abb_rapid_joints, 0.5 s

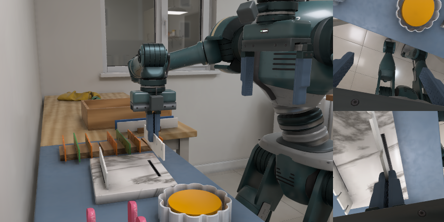R joints 70 39 -74 118 -102 101 -3, 383 -128 108, 0 -1 -100, -98 20 0, 3. L joints 103 54 -77 134 -68 101 -98, 299 182 253, 0 0 -100, 0 -100 0, 110. Torso joints 422. Base. Camera 721 576 324, -46 -87 -19, -88 47 0
T_ROB_R: MoveAbsJ [70.4,38.9,-73.7,117.8,-102.0,100.5,-2.7], vmax, fine, tool0;
T_ROB_R: g_MoveTo 3.2;
T_ROB_L: MoveAbsJ [102.9,54.5,-77.2,133.5,-68.2,101.3,-97.9], vmax, fine, tool0;
T_ROB_L: g_MoveTo 110.0;
Set_torso [422.4];
Set_base [0.0,0.0,0.0];

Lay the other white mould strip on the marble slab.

T_ROB_R: MoveAbsJ [66.5,39.3,-76.3,116.5,-106.7,96.4,-4.2], vmax, fine, tool0;
T_ROB_R: g_MoveTo 0.2;
Set_base [-0.2,-0.1,0.0];
